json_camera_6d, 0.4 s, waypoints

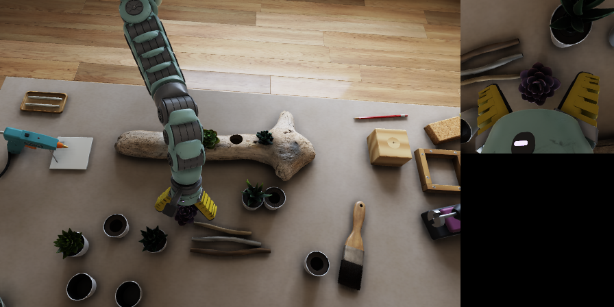R -110 145 775, -10 76 65, -99 -16 4, 87. Camera 812, 4 -43 -90
{"arm": {"position": [-0.110, 0.145, 0.775], "rotation": [-0.133, 0.634, -0.762, -0.986, -0.162, 0.038], "gripper": 0.087}}

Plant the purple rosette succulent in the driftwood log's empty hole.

{"arm": {"position": [-0.110, 0.147, 0.778], "rotation": [-0.133, 0.631, -0.765, -0.986, -0.160, 0.039], "gripper": 0.053}}
